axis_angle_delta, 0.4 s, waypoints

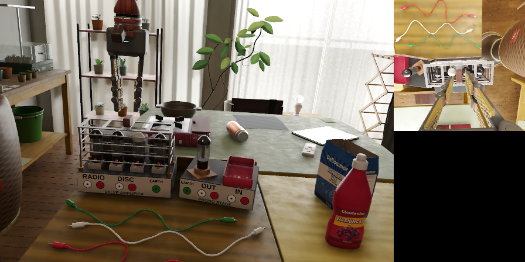R 425 224 242, -1 0 -100, -95 -31 1, 32. Base. Camera 863 -489 445, -31 90 -31, 94 35 6

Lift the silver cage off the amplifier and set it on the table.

position: 0.2 0.0 -3.4; rotation: 0.88 -0.48 -0.01 0.3
base: 0.0 0.0 0.0
